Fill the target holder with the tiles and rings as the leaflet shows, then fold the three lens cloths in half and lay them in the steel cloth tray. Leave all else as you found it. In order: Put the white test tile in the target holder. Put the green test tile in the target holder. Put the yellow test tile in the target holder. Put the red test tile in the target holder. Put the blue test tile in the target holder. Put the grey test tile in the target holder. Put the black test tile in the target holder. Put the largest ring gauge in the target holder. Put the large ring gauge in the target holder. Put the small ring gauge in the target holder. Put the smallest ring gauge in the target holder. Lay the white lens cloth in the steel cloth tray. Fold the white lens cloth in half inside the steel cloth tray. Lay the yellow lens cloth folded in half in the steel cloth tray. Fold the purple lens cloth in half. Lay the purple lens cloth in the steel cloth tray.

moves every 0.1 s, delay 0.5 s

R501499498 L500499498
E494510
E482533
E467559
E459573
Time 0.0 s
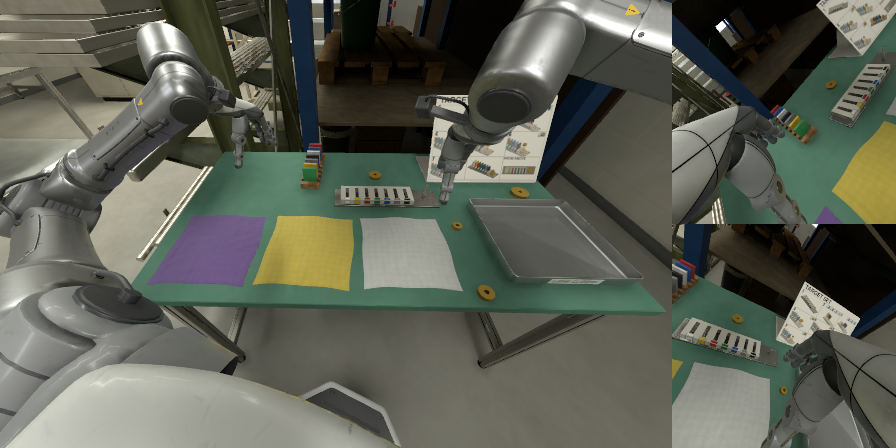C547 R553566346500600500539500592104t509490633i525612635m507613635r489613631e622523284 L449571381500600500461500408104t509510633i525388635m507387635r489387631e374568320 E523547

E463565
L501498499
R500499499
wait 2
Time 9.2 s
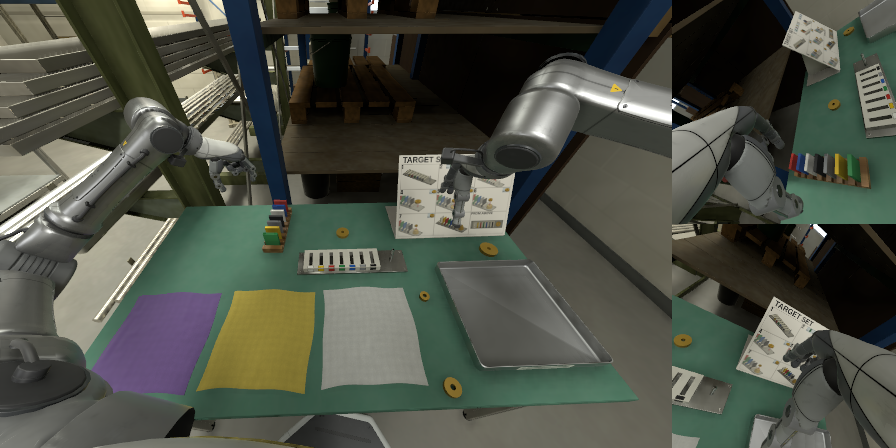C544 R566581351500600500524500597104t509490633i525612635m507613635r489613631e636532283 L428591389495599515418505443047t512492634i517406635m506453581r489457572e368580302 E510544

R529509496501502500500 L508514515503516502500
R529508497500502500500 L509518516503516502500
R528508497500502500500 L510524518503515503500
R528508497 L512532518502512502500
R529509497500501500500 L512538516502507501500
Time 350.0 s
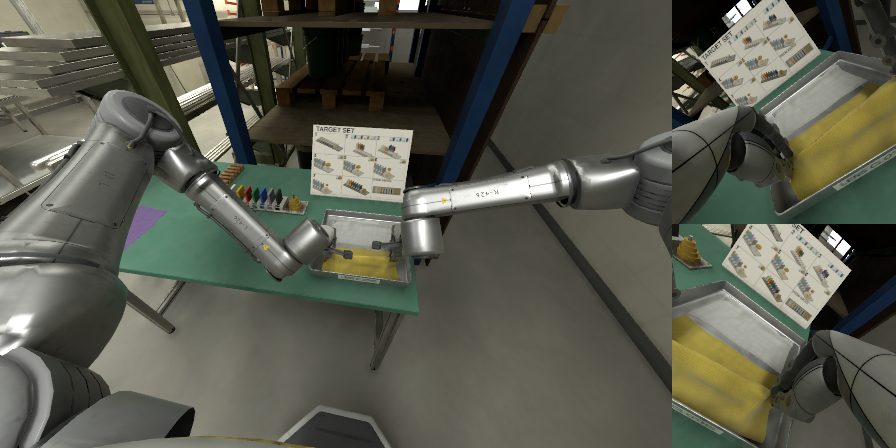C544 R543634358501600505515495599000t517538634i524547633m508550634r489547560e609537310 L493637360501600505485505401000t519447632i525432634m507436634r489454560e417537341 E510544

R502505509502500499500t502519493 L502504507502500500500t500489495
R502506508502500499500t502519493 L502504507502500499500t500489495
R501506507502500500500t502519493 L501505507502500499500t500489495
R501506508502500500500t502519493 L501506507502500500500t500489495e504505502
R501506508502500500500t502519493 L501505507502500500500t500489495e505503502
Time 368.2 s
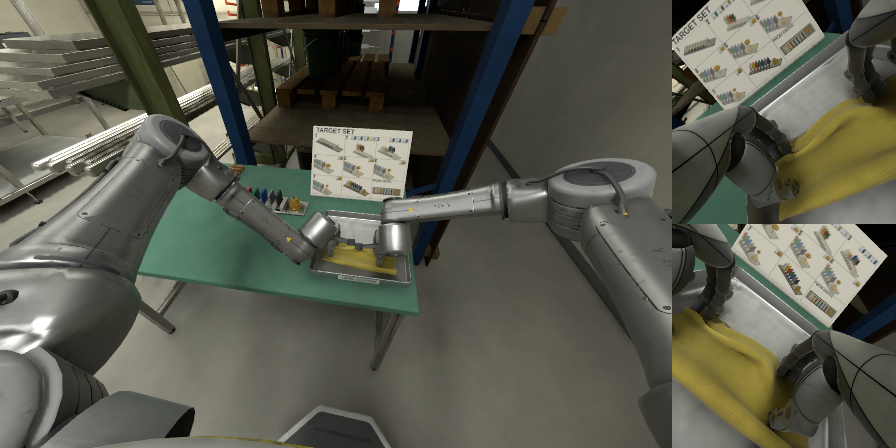C544 R535653370500600501514499599057t513514633i526587635m506587635r489543571e597552317 L496653379500600500485500401044t514477634i525416634m507417634r489457571e423546344 E510544

R499502495t499495500i500490502m501501501 Lt498512498i501504502m500503501
R500502495t500506500m500496501 L500501498t499505499i501509503m500511503
R500502495t501515499i500491501m500491501r500500497 L500501497t500501500i500509502m500512502
R500502495t501523498i499489501m499488501 L499501496t500497501m500509502
R500502496t501521498i499490501m500488501r500500497 L499502496t501492502i500502500m500508501
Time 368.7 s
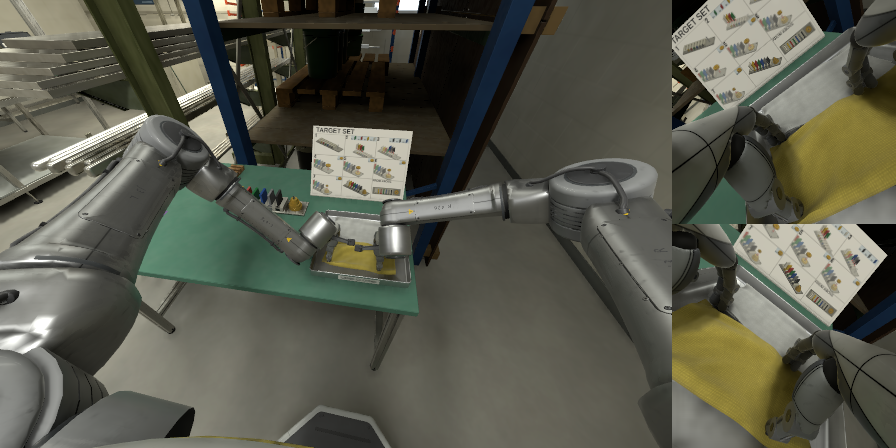C544 R534653369500600500515500599083t511507634i526606634m507606634r489543571e597551317 L496653379500600500485500401095t510501633i525391632m507389632r489457571e423546344 E510544

R500503496t500511499i500492500m500491500r500500497 L499502496t501491502m500507501
R500503496t499503500i500494499m500493500r500500497 L499502495t501492501m500507501
R500502496t499499501r500500497 L499502495t501493501m500506501
R500502497t499498501i500496500m500497500r500501497 L499503495i500503500m500503500
Rm500498500 L499503495t500491501i500506501m500505500r500499497
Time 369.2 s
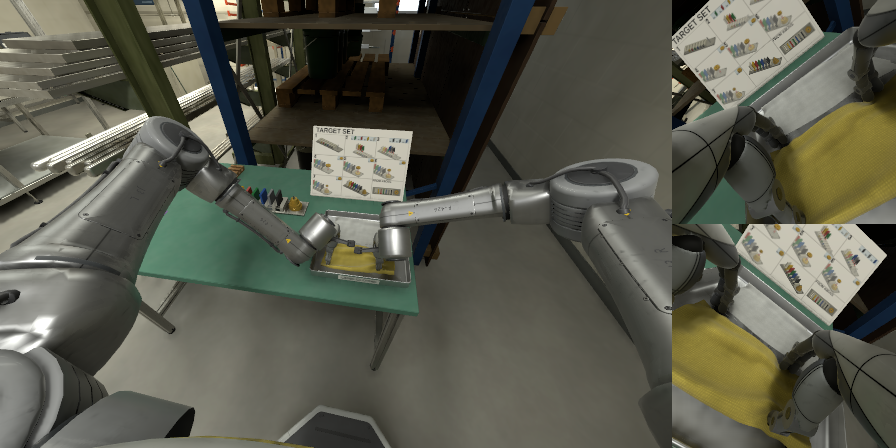C544 R534653367500600501514499599052t514525633i525591636m507595635r489543568e597552317 L496653378500600501485501401088t510504633i525401635m507398635r489457571e423547344 E510544

Rt499497500i500498500m500498500r500501499 L499502495t500492501m500504500r500500497
Rt499497501r500500502 L500502495t500495500i500504500r500500497
Rt499496501r500500503 Lt500498500m500501500r500500497
Rr500500503
Rr500500503 L500502498i500501500m500502500
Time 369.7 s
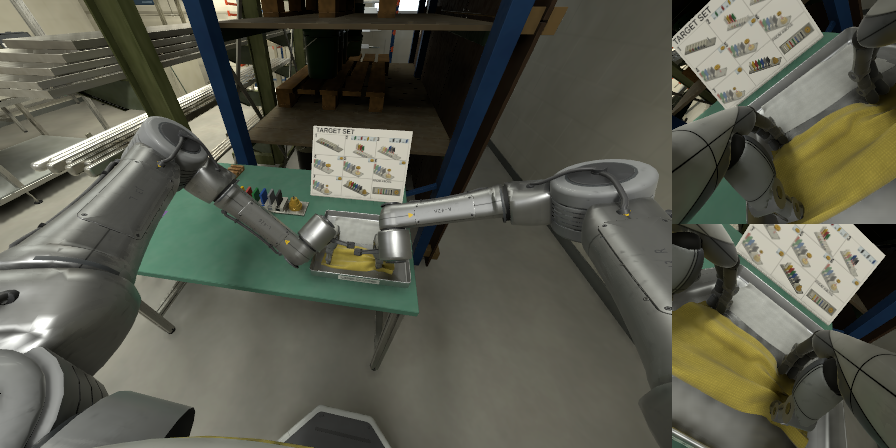C544 R534653366500600501515499599041t515529633i525585635m507588635r489544564e597552317 L495653376500600500485500401075t511495634i525404635m507403635r489457571e422547344 E510544

Lr500500501
Rr500499502
Lr500500502
Lt500501500
R501501498r500500501 L500501499r500500502
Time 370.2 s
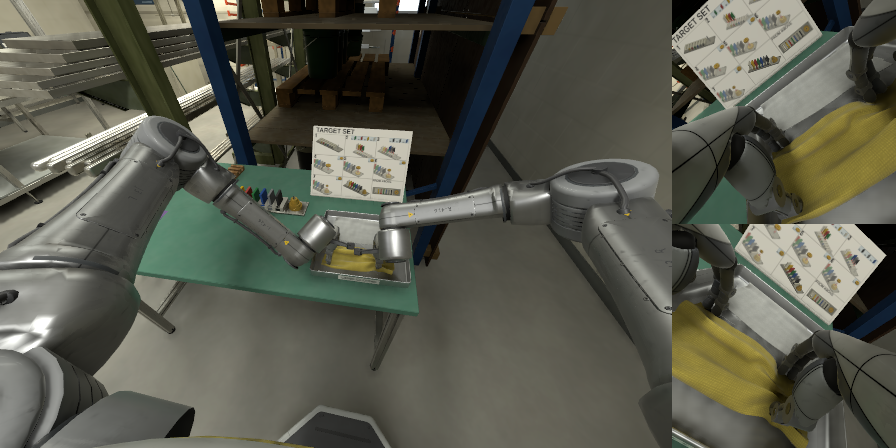C544 R534653366500600501515499599041t515528634i525584635m507586635r489544567e597552317 L495653375500600500485500401068t512492634i525409635m507406635r489456566e422547344 E510544

R501500498 L500500499
R500496499 L500496498
R500491499 L500491498
R500489499i501500500 L501488499
R500490498t500499500 L500490499i500497500m500498500r500500502
R500493499t499493500m500498501r500500502 L500493499t499504500i500493500m500495500
R500495499t498490500i500504501m500501501 L500495499i500493500m500494500
Rt498488499i500507500m500505500
